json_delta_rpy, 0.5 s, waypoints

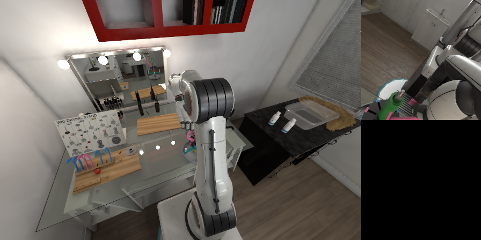R 464 -113 316, -6 -9 -99, -100 -6 7, 0, tips 23 57 175, 24 77 177, 9 64 89, -14 61 80, -31 60 72. Base. Camera 19 128 873, 68 -25 -69, -34 -94 0

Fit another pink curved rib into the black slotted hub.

{"arm": {"position": {"x": -0.5, "y": 0.0, "z": -6.5}, "rotation": {"roll": -0.2, "pitch": -0.2, "yaw": -0.3}, "thumb": {"thumb_x": 5.4, "thumb_y": 27.9, "thumb_z": -11.9}, "index": {"index_x": 4.4, "index_y": -26.9, "index_z": -12.2}, "middle": {"middle_x": -0.1, "middle_y": 0.1, "middle_z": 0.0}, "ring": {"ring_x": -0.2, "ring_y": 0.3, "ring_z": -0.2}, "little": {"little_x": 0.5, "little_y": 0.0, "little_z": 0.0}}, "base": {"forward": 0.0, "left": 0.1, "turn_left": 0.0}}
